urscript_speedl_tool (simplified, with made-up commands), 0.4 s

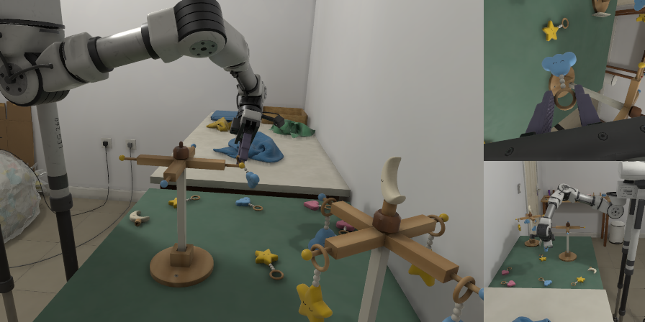R 13 255 816, -12 70 -71, 17 -69 -70, 31. Base. Camera 456, 1 30 95, 100 -5 0

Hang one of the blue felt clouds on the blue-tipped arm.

speedl(in_tool([-0.072, 0.021, -0.029, 0.02, 0.01, -0.71]), a=5)
rq_move(254)
set_base([0.000, 0.000, 0.000])
